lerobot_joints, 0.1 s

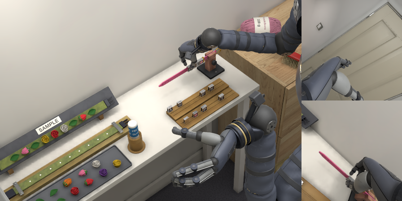R joints 2 30 -3 116 -1 -92 52, 470 -386 116, 1 -4 -100, 71 -70 3, 8, tips 16 31 124, 15 63 126, 6 44 66, -10 41 59, -22 41 53. L joints 42 26 10 137 -11 -95 107, 501 421 610, 100 -1 8, -1 -100 6, 96, tips 15 12 123, 21 -106 124, 4 -106 125, -13 -107 122, -28 -104 102. Torso joints 807. Base. Camera 465 1083 1486, 8 -68 -73, -100 -2 -9
{"right_j1.pos": 2.1, "right_j2.pos": 29.6, "right_j3.pos": -2.8, "right_j4.pos": 116.2, "right_j5.pos": -1.4, "right_j6.pos": -92.3, "right_j7.pos": 52.4, "right_grip.pos": 8, "right_thumb_x.pos": 16.3, "right_thumb_y.pos": 31.0, "right_thumb_z.pos": 124.3, "right_index_x.pos": 15.3, "right_index_y.pos": 63.1, "right_index_z.pos": 125.6, "right_middle_x.pos": 6.4, "right_middle_y.pos": 44.2, "right_middle_z.pos": 65.8, "right_ring_x.pos": -10.1, "right_ring_y.pos": 40.6, "right_ring_z.pos": 58.9, "right_little_x.pos": -22.2, "right_little_y.pos": 41.0, "right_little_z.pos": 53.0, "left_j1.pos": 41.9, "left_j2.pos": 26.4, "left_j3.pos": 10.3, "left_j4.pos": 137.3, "left_j5.pos": -11.0, "left_j6.pos": -94.8, "left_j7.pos": 106.5, "left_grip.pos": 100, "left_thumb_x.pos": 15.0, "left_thumb_y.pos": 12.0, "left_thumb_z.pos": 123.1, "left_index_x.pos": 21.1, "left_index_y.pos": -105.6, "left_index_z.pos": 124.2, "left_middle_x.pos": 4.0, "left_middle_y.pos": -106.2, "left_middle_z.pos": 125.3, "left_ring_x.pos": -12.6, "left_ring_y.pos": -106.9, "left_ring_z.pos": 121.5, "left_little_x.pos": -28.2, "left_little_y.pos": -104.4, "left_little_z.pos": 102.2, "t1.pos": 807.3, "forward.pos": 0.0, "left.pos": 0.0, "turn_left.pos": 0.0}

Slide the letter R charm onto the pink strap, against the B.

{"right_j1.pos": -1.0, "right_j2.pos": 34.6, "right_j3.pos": -2.9, "right_j4.pos": 118.3, "right_j5.pos": 10.4, "right_j6.pos": -82.5, "right_j7.pos": 40.5, "right_grip.pos": 8, "right_thumb_x.pos": 16.0, "right_thumb_y.pos": 30.4, "right_thumb_z.pos": 124.3, "right_index_x.pos": 15.6, "right_index_y.pos": 62.4, "right_index_z.pos": 125.6, "right_middle_x.pos": 6.4, "right_middle_y.pos": 43.4, "right_middle_z.pos": 70.9, "right_ring_x.pos": -10.2, "right_ring_y.pos": 40.4, "right_ring_z.pos": 62.2, "right_little_x.pos": -21.7, "right_little_y.pos": 40.0, "right_little_z.pos": 56.6, "left_j1.pos": 41.9, "left_j2.pos": 26.4, "left_j3.pos": 10.2, "left_j4.pos": 137.2, "left_j5.pos": -11.0, "left_j6.pos": -94.8, "left_j7.pos": 106.5, "left_grip.pos": 100, "left_thumb_x.pos": 15.0, "left_thumb_y.pos": 11.9, "left_thumb_z.pos": 123.1, "left_index_x.pos": 21.1, "left_index_y.pos": -105.6, "left_index_z.pos": 124.2, "left_middle_x.pos": 4.0, "left_middle_y.pos": -106.2, "left_middle_z.pos": 125.3, "left_ring_x.pos": -12.6, "left_ring_y.pos": -106.9, "left_ring_z.pos": 121.5, "left_little_x.pos": -28.2, "left_little_y.pos": -104.4, "left_little_z.pos": 102.2, "t1.pos": 807.3, "forward.pos": 0.1, "left.pos": 0.0, "turn_left.pos": 0.0}
